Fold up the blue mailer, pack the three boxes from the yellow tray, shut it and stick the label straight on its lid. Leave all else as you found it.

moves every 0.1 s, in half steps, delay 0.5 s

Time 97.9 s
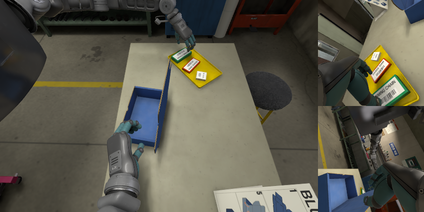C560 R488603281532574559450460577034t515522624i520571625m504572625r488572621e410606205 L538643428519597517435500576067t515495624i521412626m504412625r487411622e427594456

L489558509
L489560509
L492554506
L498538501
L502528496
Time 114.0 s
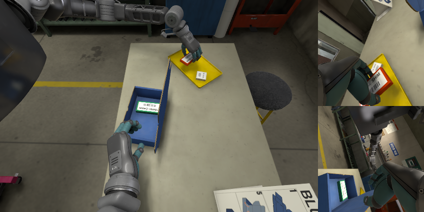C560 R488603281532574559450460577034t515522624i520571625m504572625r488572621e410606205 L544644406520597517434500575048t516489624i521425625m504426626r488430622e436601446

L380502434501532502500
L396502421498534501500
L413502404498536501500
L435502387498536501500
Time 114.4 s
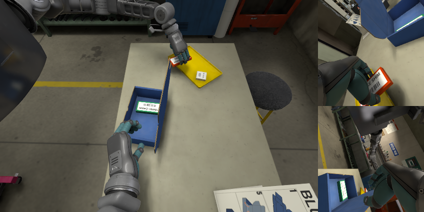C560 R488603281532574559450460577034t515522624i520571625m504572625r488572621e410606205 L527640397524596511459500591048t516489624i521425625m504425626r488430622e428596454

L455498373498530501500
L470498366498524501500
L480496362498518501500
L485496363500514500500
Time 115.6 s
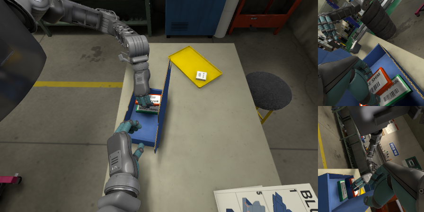C560 R488603281532574559450461577034t515522624i520571625m504572625r488572621e410606205 L489639332526597497511500599048t515489624i521426625m504426625r488430622e439613433

L498568501
L501554502
L501542502
L500526500
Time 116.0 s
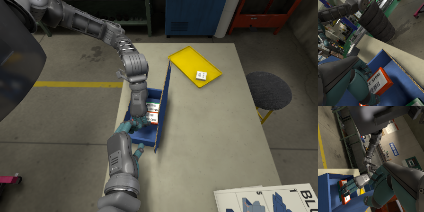C560 R488603281532574559450461577034t515522624i520571625m504572625r488572621e410606205 L487646315525597496516500599048t515489624i521426625m504426625r488430622e444620419

L498516501
L500506500
hold
hold
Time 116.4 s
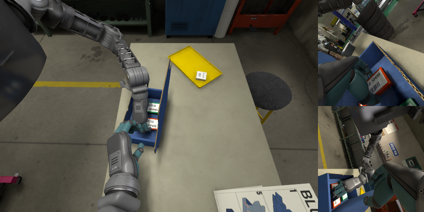C560 R488603281532574559450460577034t515522624i520571625m504572625r488572621e410606205 L487658315525597496516500599048t515489624i521426625m504426625r488430622e441622419

Lt500490499i500505499m500503499r500501500
Lt501500500i500500501m500501500r501500500
Lt500502500i500498500m500498500r500498500
Lt500504500i500496500m500496500r500495500
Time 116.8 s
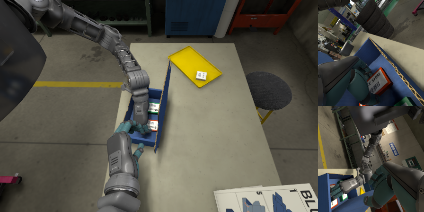C560 R488603281532574559450460577034t515522624i520571625m504572625r488572621e410606205 L487662314525597496516500599048t515489624i521426625m504426625r488430622e440623419

Lt500508500i500486500m500486500r499483500
L500502500t500509500i500482500m500486500r500482500
Lt500504500i500482499m500490500r500486500
Lt500499500i500488498
Li500493499
L500500500t500498500i500502500
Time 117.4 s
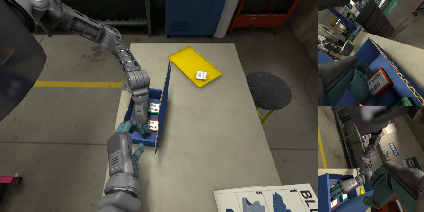C560 R488603281532574559450460577034t515522624i520571625m504572625r488572621e410606205 L487662315525597496516500599058t515494624i521422625m504420625r488424622e440623419

Li500506501
Li500507501
Li500505501
hold
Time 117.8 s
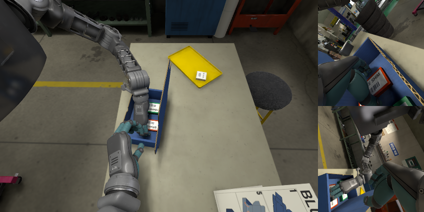C560 R488603281532574559450460577034t515522624i520571625m504572625r488572621e410606205 L487662315525597496516500599075t516498624i521403624m504410625r488410622e440623419

L500498500i500503500
L500488500i500503500
L500472500
L500446500i500499500
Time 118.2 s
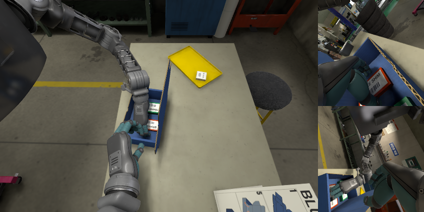C560 R488603281532574559450461577034t515522624i520571625m504572625r488572621e410606205 L487662314525597496516500599072t515497624i521409625m504410625r488410622e440623419

L501426502
L501414507
L501416517500498500500
L501436544500494500500
L501458575500490500500
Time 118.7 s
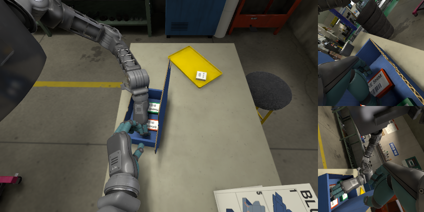C560 R488603281532574559450460577034t515522624i520571625m504572625r488572621e410606205 L487660315525597496516500599070t515497624i521412625m504410625r488410622e440622419

L501484609500488500500
L503498626500486500500
L503506636502484499500
L503506636502484499500
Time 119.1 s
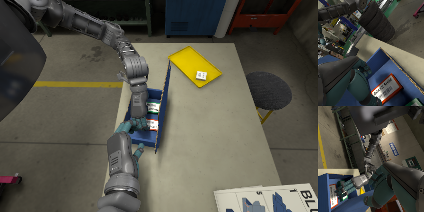C560 R488603281533574559450460577034t515522624i520571625m504572625r488572621e410606205 L487644316525597496516500599071t515497624i521410625m504410625r488410622e444618421

L505506635501482502500
L511504633501480502500
L520502628500472500500
L531502620500464500500
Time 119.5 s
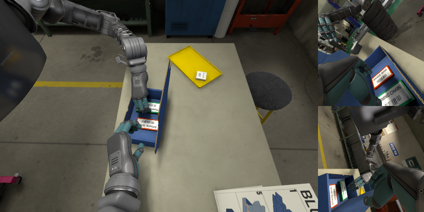C560 R488603281532574559450460577034t515522624i520571625m504572625r488572621e410606205 L488639335526597498508500600071t515497624i521410625m504410625r488410622e437612436

L553500605500456500500
L574500584500450500500
L598498556500448500500
L617500532500450500500
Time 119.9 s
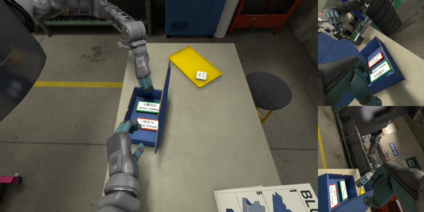C560 R488603281532574559450460577034t515522624i520571625m504572625r488572621e410606205 L490640366526597502493500600071t515497624i521410625m504410625r488410622e420593460

L629500516502452499500
L634502507502450499500
L630502502502450499500
L623506500502448499500t500499500
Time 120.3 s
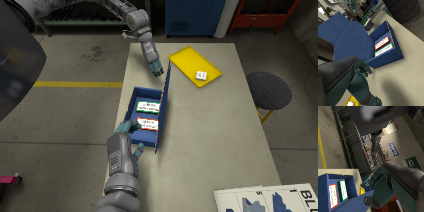C560 R488603281532574559450460577034t515522624i520571625m504572625r488572621e410606205 L502640386524597509463500593071t515497624i521410625m504410625r488410622e417587463

L612508499502448499500
L605508497502448499500
L597510496502448499500
L588510496502452499500
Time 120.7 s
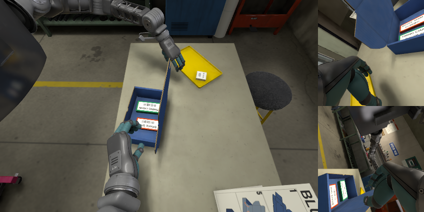C560 R488603281533574559450461577034t515522624i520571625m504572625r488572621e410606205 L527640389519597517434500575071t515497624i521410625m504410625r488410622e431602449

L567508495502462499500
L546502495502476499500
L523502496502488499500
hold
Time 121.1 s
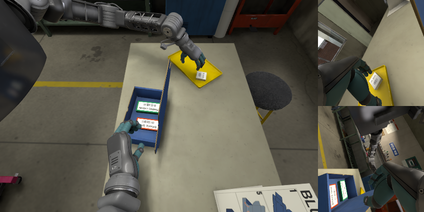C560 R488603281533574559450461577034t515522624i520571625m504572625r488572621e410606205 L549642389511597523412500547070t516496624i521410625m504410625r488410622e446607432

hold
hold
hold
L502510499t499501500i500499500m500499500r500499500
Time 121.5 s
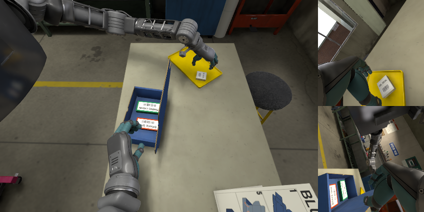C560 R489603281533574559450461577034t515522624i520571625m504572625r488572621e410606205 L560643389506597525403500526070t516496624i521410625m504410625r488410622e453607423

L502526499
L502546496
L502556496
L503556497
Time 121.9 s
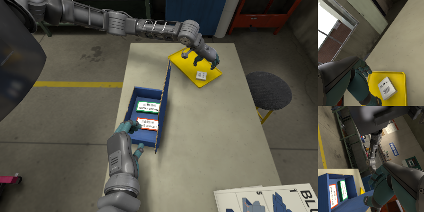C560 R488603281532574559450460577034t515522624i520571625m504572625r488572621e410606205 L561643389506597525403500524070t516496624i521410625m504410625r488410622e453607422

L502552499
L502542499
L502534499
L500524500
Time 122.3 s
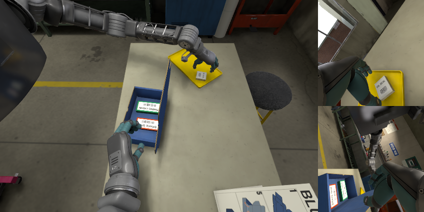C560 R488603281532574559450460577034t515522624i520571625m504572625r488572621e410606205 L562651388506597525403500524072t515497624i521410625m504410625r488409622e453609420

L500518500
L500510500
hold
hold
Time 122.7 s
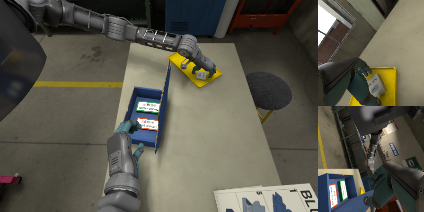C560 R488603281532574559450460577034t515522624i520571625m504572625r488572621e410606205 L562660388506597525403500524072t515497624i521410625m504410625r488409622e452611418

Lt500495500i500505500m500505500r500504500
hold
Li500505500m500505500r500504500
Lt500496500i500505500m500505500r500505500
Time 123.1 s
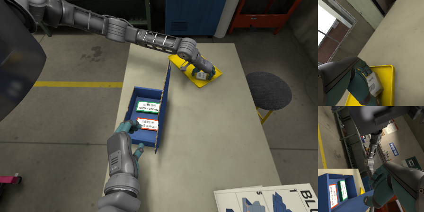C560 R488603281532574559450460577034t515522624i520571625m504572625r488572621e410606205 L562662388506596525403500524072t515497624i521410625m504410625r488409622e452612417

Lt500496500i500505500m500505500
Lt500496500i500505500m500505500r500505500
Lt500496500i500505500m500505500r500505500
Lt500496500i500505500m500505500r500505500
Lt500496500i500505500m500502500r500505500
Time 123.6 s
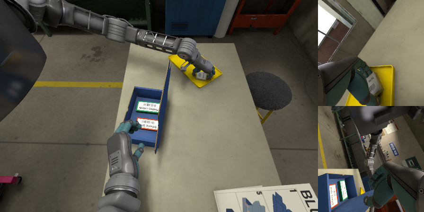C560 R488603281532574559450460577034t515522624i520571625m504572625r488572621e410606205 L562662388506597525403500524063t515492624i521414625m504415625r488413622e452612417

Lt500501500i500505500m500500499r500505500
Lt500500499i501500500m500501500r500505500
Lt500493500i500503500m500503500
Lt501485498i500506499m500505499r500502500
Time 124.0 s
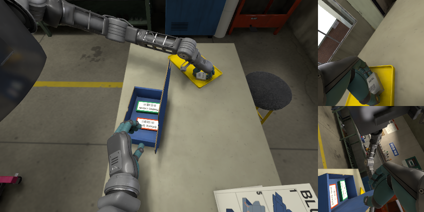C560 R488603281532574559450460577034t515522624i520571625m504572625r488572621e410606205 L562662388507597525403500524053t515488624i521419625m504420626r488420622e452612417

Lt501481498i500510499m500506499r500503499
Lr500504499
Lt500482498i500511499m500507499
hold
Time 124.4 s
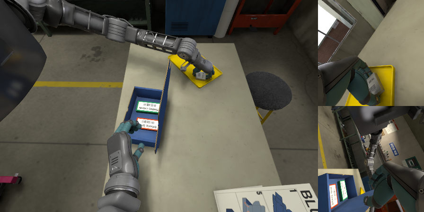C560 R488603281532574559450460577034t515522624i520571625m504572625r488572621e410606205 L562662388507597525403500524052t515489624i521421625m504422626r488425622e452612417

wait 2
L497490500
L497476500
L500452500
L497436500500502500500
L482430500500510500500e493482538
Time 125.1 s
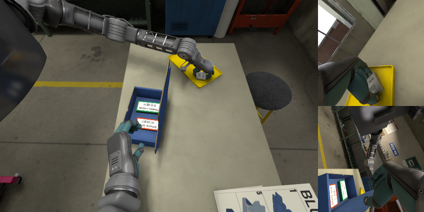C560 R489603281532574559450460577034t515522624i520571625m504572625r488572621e410606205 L562662388507596525403500524049t516487624i521422625m504422626r488427621e452612417

L459438501500522500500
L433454502500534500500t499482497m500507498
L413468500498544501500
L402476499498550501500
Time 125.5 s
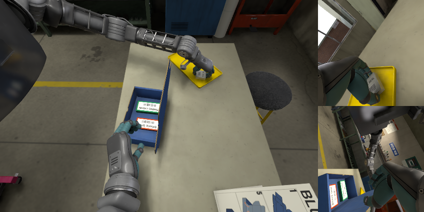C560 R488603281532574559450460577034t515522624i520571625m504572625r488572621e410606205 L562658388506597525403500524049t516487624i521422625m504423626r488427621e452611418

L395478500500554500500
L389482500501552502500
L380488497500552503500
L373494495498550501500
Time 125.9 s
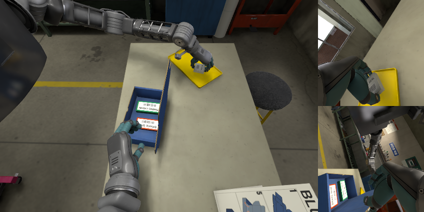C560 R488603281532574559450460577034t515522624i520571625m504572625r488572621e410606205 L552645388511596524409500540049t515487624i521422625m504423626r488427621e445608433

L369498494498548501500
L371500487498548501500
L380500473500550503500
L400500451498550501500
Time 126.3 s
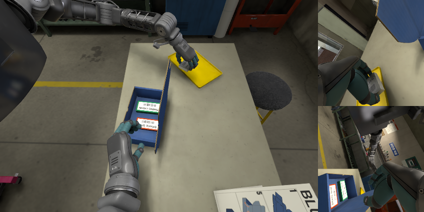C560 R488603281532574559450460577034t515522624i520571625m504572625r488572621e410606205 L534641388518596520425500567049t515487624i521423625m504423625r488427621e434604445

L421500426498550501500
L443500402498548501500
L462500385500544500500
L479496373500538500500
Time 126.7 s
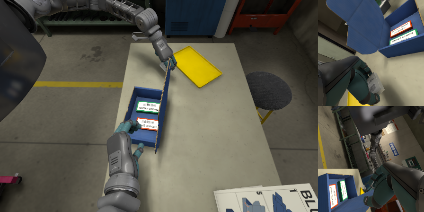C560 R488603281532574559450460577034t515522624i520571625m504572625r488572621e410606205 L509640387523596513452500588049t515487624i521423625m504423625r488427621e419591460

L489494373498532501500
L494498379500526503500
L497510395501522502500
L498530423500516500500
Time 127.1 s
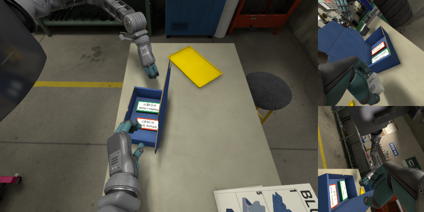C560 R488603281532574559450460577034t515522624i520571625m504572625r488572621e410606205 L492640374526597504484500599049t515487624i521423625m504423625r488427621e417589462

L500548453
L499560483500504500500
L499560496
L500550500
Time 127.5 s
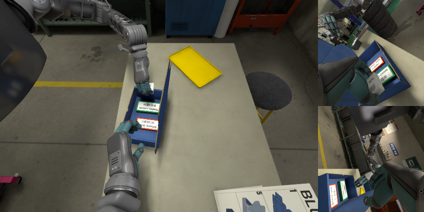C560 R488603281532574559450461577034t515522624i520571625m504572625r488572621e410606205 L488639346525597498509500600049t515487624i521423625m504423625r488427621e433610442

L500538500
L500526500
L501516502
L500506500
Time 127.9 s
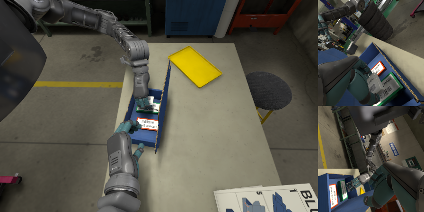C560 R488603281532574559450461577034t515522624i520571625m504572625r488572621e410606205 L488647337525597496515500599049t515487624i521423625m504423625r488427621e435614437

hold
hold
Lt499491499i500505499m500503499r500501500
Lt501500500i500501500m500501500r501500500
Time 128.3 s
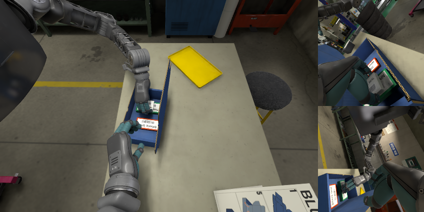C560 R488603281532574559450460577034t515522624i520571625m504572625r488572621e410606205 L488656337525597496516500599049t515487624i521423625m504423625r488427621e432616437

Lt500502500i500498500m500498500r500498500
Lt500504500i500496500m500496500r500495500
Lt500508500i500489500m500489500r500486500
Lt500507500i500491500r500484500
Lt500503500m500494500r500490500
Li500499500
hold
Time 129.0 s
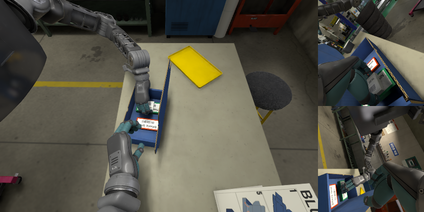C560 R488603281532574559450460577034t515522624i520571625m504572625r488572621e410606205 L488657337525597496516500599053t515489624i521421626m504421626r488427621e432616437

Lt500499500
hold
hold
R502500499 L500486500
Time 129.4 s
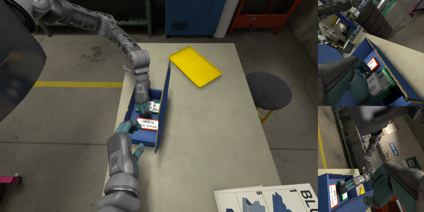C560 R488603281532574559450460577034t515522624i520571625m504572625r488572621e410606205 L488657337525597496516500599069t515496624i521412626m504412626r488412621e432616437

R503500500 L500468500
R506500500500498500500 L500442500
R508500501 L501426504499500498500
R511502501499496498500 L503414516494506500500
R513502502499496498500 L506416535489512499500
R517504504497496497500 L509420563482524497500
R518504506497496497500 L511426587475532495500
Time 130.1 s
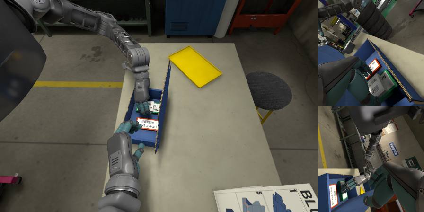C560 R489603281532574559450460577034t515522624i520571625m504572625r488572621e410606205 L488652337525597496516500599067t515495624i521412626m504412626r488412621e433615437

R519506507497494497500 L516428596471536493500
R521504506497494497500 L520428591468538493500
R521504503499494496500 L528426573468540493500
R520504504499494496500 L540428556466542494500
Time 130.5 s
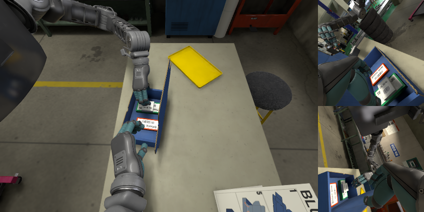C560 R491604281531574559448461576034t515522624i520571625m504572625r488572621e413606206 L488636341526596490521505598067t515495624i521412626m504412626r488412621e435610440

R518504506 L548430538466544494500
R517502504497496497500 L556434523468544493500
R514502501497496497500 L564454501475540490500
R513502502 L568476481484536487500
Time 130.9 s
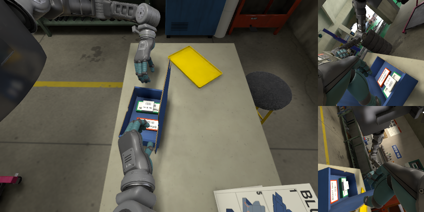C560 R495605283531574559443464574034t515522624i520571625m504572625r488572621e418605210 L493619360523589461548524584067t515495624i521412626m504412626r488412621e428601451

R508504503499498498500 L558496469494528487500
R506502500 L543506471499518490500
L523508481502508493500
hold
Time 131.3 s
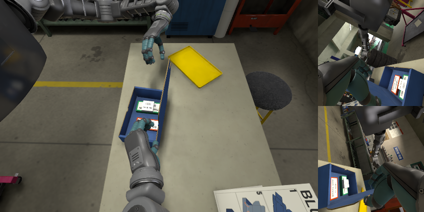C560 R499605283531574560440466573034t515522624i520571625m504572625r488572621e422605212 L503606365513577437571537560067t515495624i521412626m504412626r488412621e440604441

R498500501
hold
hold
R500516503496506501500t500489500i501511500m500510500r500510500 L500518500506494500500t500495500i500504500m500505500r500505500
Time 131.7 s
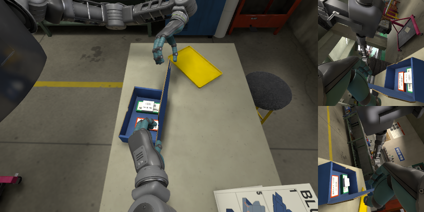C560 R500606284530574559439467572034t515522624i520571625m504572625r488572621e423604213 L512606359508574433582533547067t515495624i521412626m504412626r488412621e451603430

R501532507491514505500 L500534497513486502500e485502516
R499542511484522509500 L498544494520478504500t500495500i500504500m500505500r500505500e478502524
R496540511480528514500m500503500 L495538494522472507500t500499500i501500500m500501500
R493524514481534521500 L491524492523466515500t500491500i500505500m500503500
R489508512488538526500 L488506492520462520500t500499500i500502500m500501500
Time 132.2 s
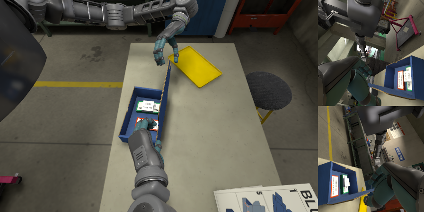C560 R500606284531574559439467572034t515522624i520571625m504572625r488572621e423604213 L512606359509574434582533547067t515495624i521412626m504412626r488412621e451603430

R488496513496540529500 L485496492512460527500t500491499i500505499m500504499r500504500
R485496513503540531500 L482494491506460532500t500502500i500499500m500500499r500501500
R485494516512538532500i500500501e477498483 L482492491497462534500i500499500
R486494517519536528500t501502501r499501501 L482492489489464533500t501502500m500498500r499499500
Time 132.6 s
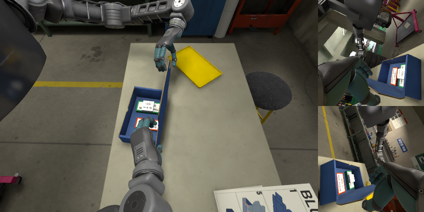C560 R500614285533583545454472584055t515512624i521582625m504581625r488582621e419605211 L512614358516583446572528564058t515490624i521416626m504417626r488417621e447603435

R490492516529532525500t501503501r499502501 L484492490479468531500
R490494516537526521500t502505501r499503501 L487492490471474530500t503498500r499497500
R492492515544520515500t502504500i500499500r499499500 L489492491464480528500i500501500r499501500
R495492512549516511500t502511500i500495500m500497500r500495500 L492492491460484527500t502491500i500504500m500502500r500504500
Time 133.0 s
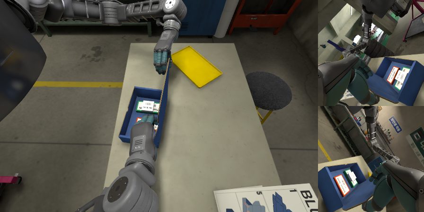C560 R497614287527589536481469593057t514510624i521582625m504582625r488581621e417604208 L509614357513589457549531581051t514487624i521420625m504420625r488419621e444603438

R496494511552510508500t502521498i499489499m500494499 L494494492454488523500t502485499i500507499m500503500e467540492
R496496511552506506500t502529496i499486498m500492499 L494496492452494520500t501480498i500509499m500505499
R498496510552502503500t500499500i500505500m500503501r500505500 L495498494450498519500t501498500i500496500m500499500r500496500
R498498507552502500500t500489501m500506501 L494498492449500514500t500504501r500495500
